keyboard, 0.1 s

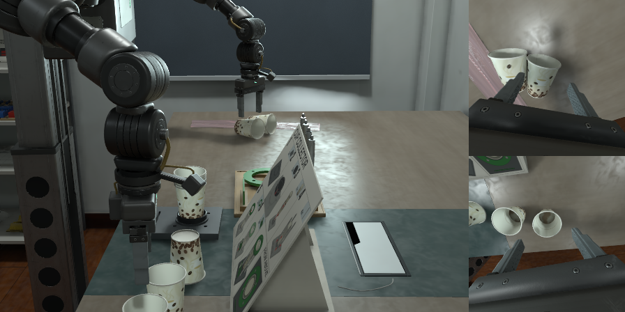R -147 449 803, -1 100 0, 10 0 -99, 90. L 50 526 1998, 0 100 -1, -69 -1 -72, 81. Base. Camera 625, 0 33 94, 100 1 0

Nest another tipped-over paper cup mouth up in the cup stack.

L> f1
